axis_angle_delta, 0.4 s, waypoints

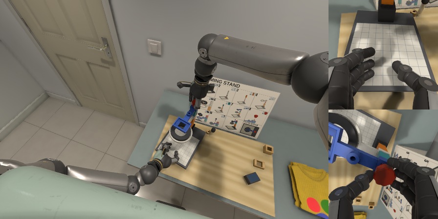R 620 -10 1050, 8 0 -100, 98 19 8, 33, tips 0 -25 145, 23 16 145, 0 26 147, -23 19 146. L 450 59 817, 77 -30 -56, -36 -93 -1, 30, tips 0 25 144, 23 -23 147, 0 -23 147, -23 -23 147. Base. Camera 123 19 1632, 58 15 -80, 25 -97 0

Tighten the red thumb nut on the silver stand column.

right position: 0.2 -0.1 -0.1; rotation: 0.00 0.01 -1.00 6.0; gripper: 3.7; thumb: 0.0 -0.1 0.0; index: 0.0 0.2 0.0; middle: 0.0 0.2 0.0; ring: 0.0 0.2 0.0
left position: -0.1 0.3 -1.1; rotation: -0.04 0.98 -0.18 0.8; gripper: 3.0; thumb: 0.0 0.1 0.0; index: 0.0 0.0 0.0; middle: 0.0 0.0 0.0; ring: 0.0 -1.3 0.4
base: 0.0 0.0 0.0
